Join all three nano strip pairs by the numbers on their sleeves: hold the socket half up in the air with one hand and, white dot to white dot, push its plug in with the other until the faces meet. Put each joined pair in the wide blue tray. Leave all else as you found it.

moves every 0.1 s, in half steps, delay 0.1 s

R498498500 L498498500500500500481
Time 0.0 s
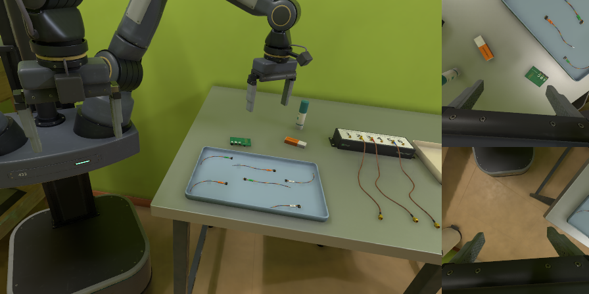C532 R446567351500600500587500549110e373494375 L538578429500600500413500451110e469494457

L497498494500506500500
L498500486502514500461
L502504466504532501500
L503510445506550501464
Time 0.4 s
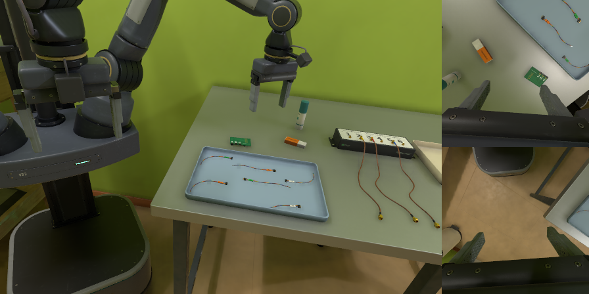C532 R446567351500600500587500549110e373494375 L538579427500600501410500457080e470494457

L505512429508566501500
L506514419510576501474
L507514410512580500500
L507514410512580498476
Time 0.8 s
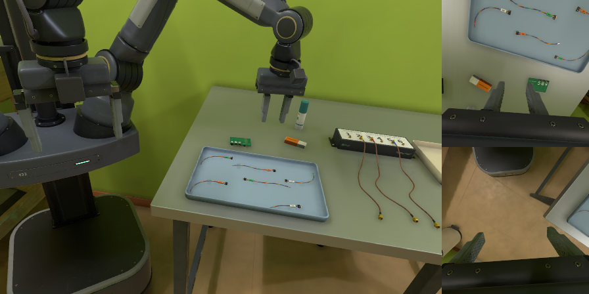C532 R446567351500600500587500549110e373494375 L540582412500600508400500504033e476498450

L506514408511582495500
L505516409509582495500
L504514407509580493500
L506514406507582491500
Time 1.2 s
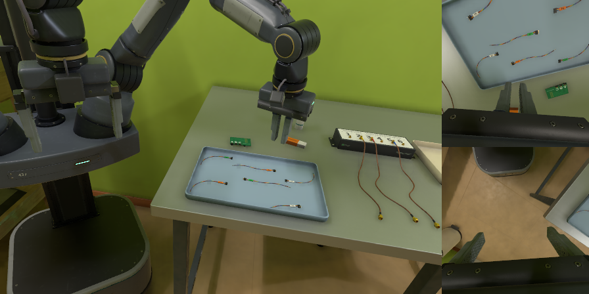C532 R446567351500600500587500549110e373494375 L541585393509599513418499557013e482503440

L504514405507582489500
L503514409505580489500
L502514407503578490500
L501512415503572490500
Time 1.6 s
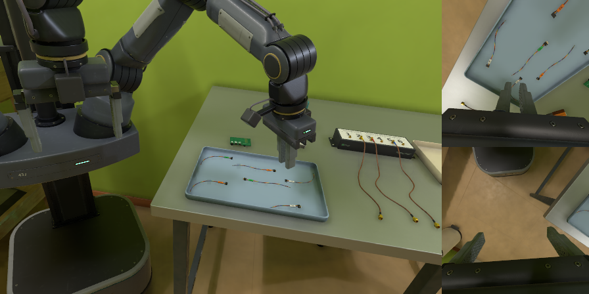C532 R446567351500600500587500549110e373494375 L543588374522597509463500593013e485508430

L500510434501556492500
L499506458499538494500
L499502478499520496500
L499500492500508498500
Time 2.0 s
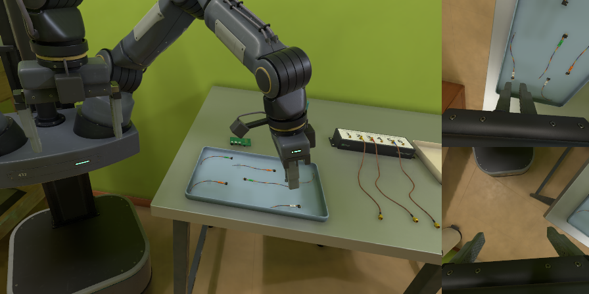C532 R446567351500600500587500549110e373494375 L543591361528596500498500600013e487512425

L498498498
hold
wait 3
R494498503 L496494502
hold
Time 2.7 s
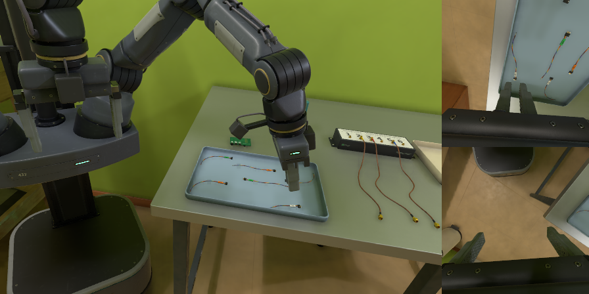C532 R446567351500600500587500549110e373494375 L543591361529596500500500600013e487512425

hold
hold
L498500500
L500510500499500496500
L504520499499500494500
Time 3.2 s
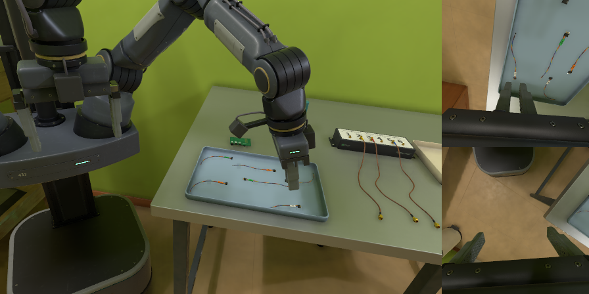C532 R446567351500600500587500549110e372494375 L543590361529596500500500600013e487512425

L508534501501500492500
L512540500501500490500
L512542498499500490500
L510536501499500492500
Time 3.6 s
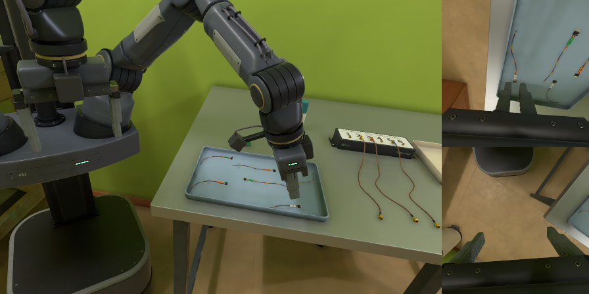C532 R446567351500600500587500549110e372494375 L545597361534594500500500600013e488513423

L506526501
L504516501
L500510500
L500506500
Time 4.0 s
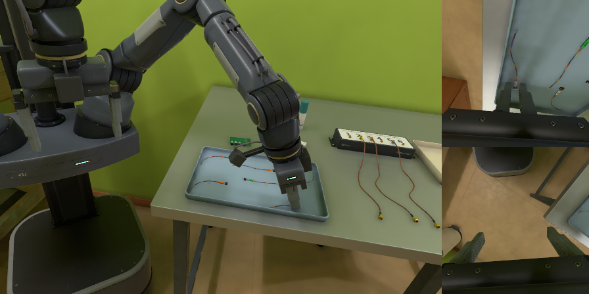C532 R446567351500600500587500549110e372494375 L547603361537593500500500600013e489515422

hold
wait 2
L498500500
L498500500500500498486
hold
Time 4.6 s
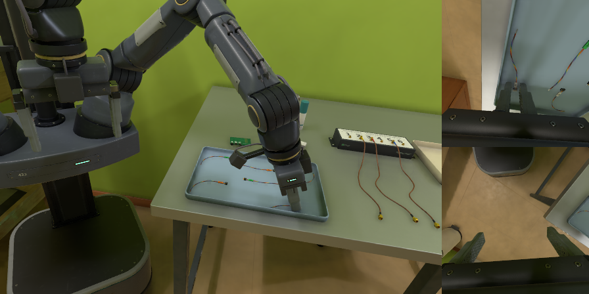C532 R446567351500600500587500549110e372494375 L547604361537593500500500600014e489516421

hold
hold
hold
hold
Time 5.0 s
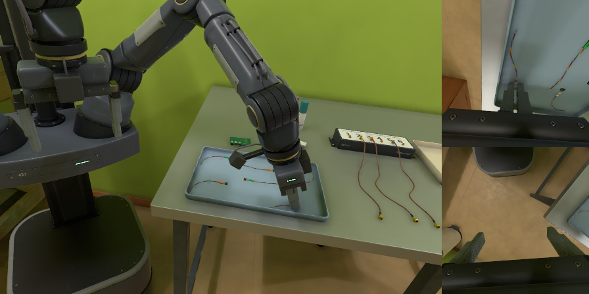C532 R446567351500600500587500549110e372494375 L547604361538593500500500600004e489515421

R498498500500502500481 L498498500
R506502503504508501500 L498492500
R521506505508518503461 L498480500
R542512511517536506500 L496460502
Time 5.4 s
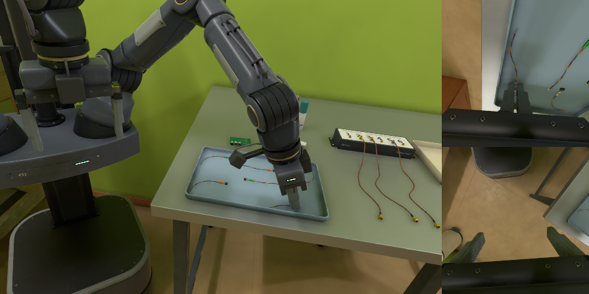C532 R447567351499600502589500546105e373494375 L547603361538593500500500600004e489515421

R562518514525552509460 L495446505500498500500
R577524516533564508469 L488458518500490500500
R585528517537570503464 L480486531500480502500
R587528519538574499500 L477514539500476502500
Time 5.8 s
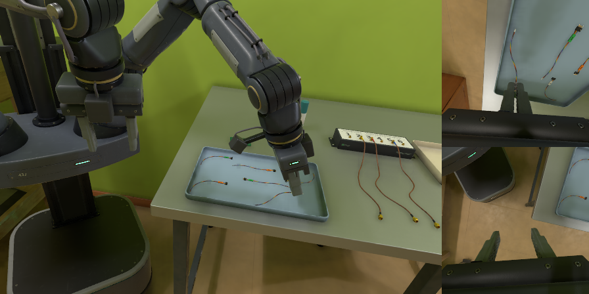C532 R458570354497598518599500516054e387503372 L546596362537593501497500600004e486512424

R589528519537574493473 L477534537500476500500
R587526517535574488500 L485536522500486500500
R587524515534574484500 L493528509
R587526515534574480500 L498516502
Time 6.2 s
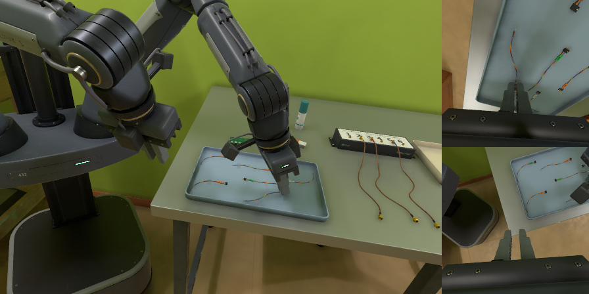C532 R479577358519589542591500458013e396514366 L543602369536593506482500598004e485510425

R587526515531574474500 L498510502
R583524516526574470500
R582524514522576467500
R578522512516570466500
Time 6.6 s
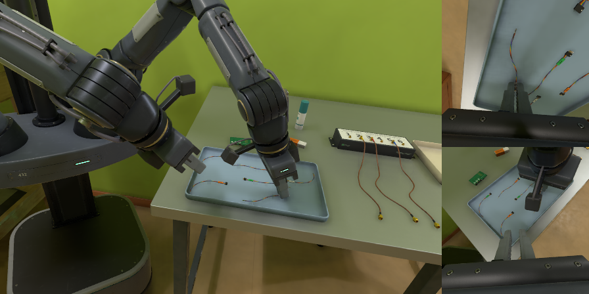C532 R495582361551575542563501422013e395515364 L543604369536593506482500598004e486511424

R566520510510562470500
R543516509505546477500
R525510507502532486500
R510502501501516492500
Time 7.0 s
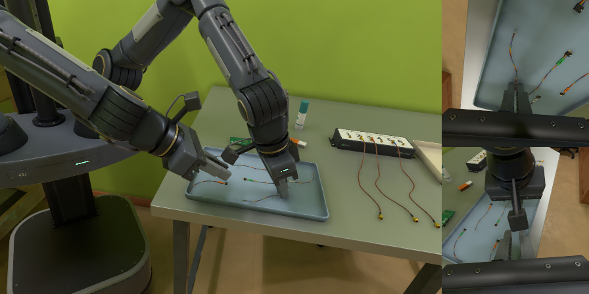C532 R509587363578559521525501403013e396515364 L543604369536593506482500598004e486511424

R502498502
hold
hold
hold
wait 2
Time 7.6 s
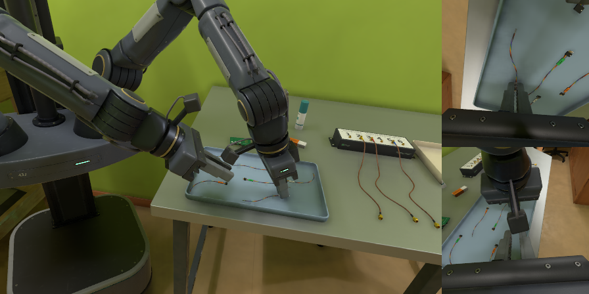C532 R511588363581556515518501402013e396515363 L543604369536593506482500598004e486511424

R498496502
hold
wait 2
L498498500500498500510
L498498500500498500509
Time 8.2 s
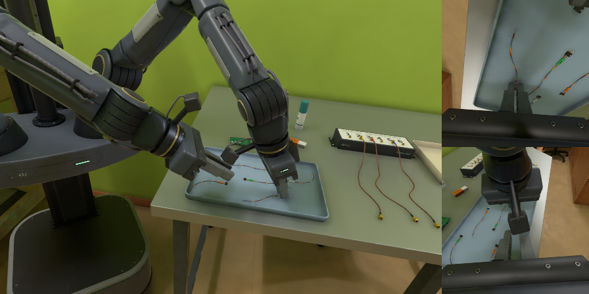C532 R511587363581556515518500402013e396515364 L543604369536593506482500598004e486511424

hold
hold
hold
hold
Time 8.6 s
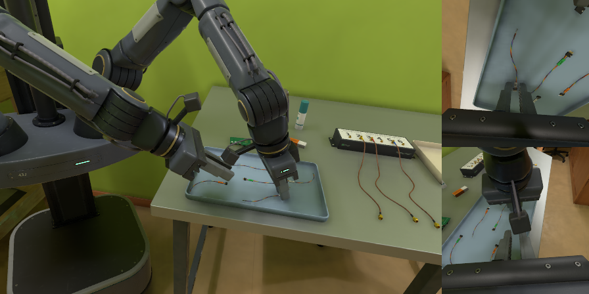C532 R511587363581556515518500402013e396515364 L543604369536593507481500598013e486511424

L496496501
L496490501
L494478501
L492466499
R502500502 L492462501500492500500
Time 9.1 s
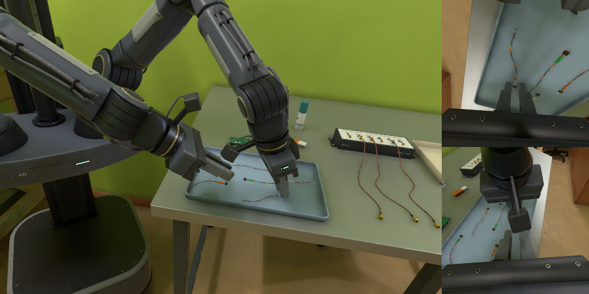C532 R511587363581556515518500402013e396515364 L542601369536593507481500598013e485510424

R513504504 L495466505500478500500
R531512506 L501474508500458502500
R552518510 L506482513498440502500
R566524512 L510490519499428504500
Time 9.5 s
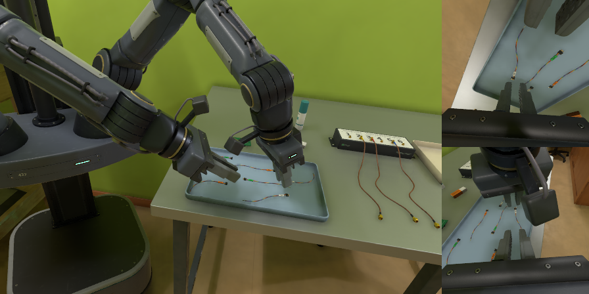C532 R516589364581556515518501402013e399517365 L542595370533593514461500592013e484509424

R570526513 L510492519499422504500
R560522511 L508494517498420502500
R541514509 L508494517496418502500
R521504505 L508492517496418502500
